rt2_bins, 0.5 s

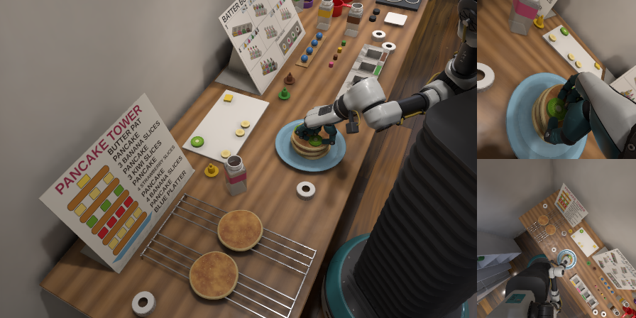R 278 -326 918, 0 0 -100, 76 -65 1, 22, tips 17 20 107, 17 71 108, 6 44 72, -10 40 65, -21 39 58. Base. Camera 749 278 1760, -22 -59 -77, -91 40 -4

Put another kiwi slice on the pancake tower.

0 128 128 128 128 128 128 168 127 123 130 127 136 129 128 128 130 128 128 128 128 128 128 128 128 128
